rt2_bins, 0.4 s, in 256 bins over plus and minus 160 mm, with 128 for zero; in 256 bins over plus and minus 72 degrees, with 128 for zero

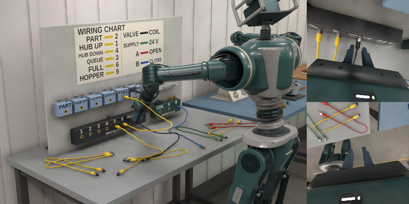R 300 -308 275, -26 0 -96, 1 -100 0, 27. L 611 200 90, 51 0 -86, 0 -100 0, 24. Base. Camera -848 1623 723, 66 -70 -26, -73 -68 -1

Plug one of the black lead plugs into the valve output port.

0 128 128 128 128 128 128 194 53 128 173 128 131 169 192 128 128 128
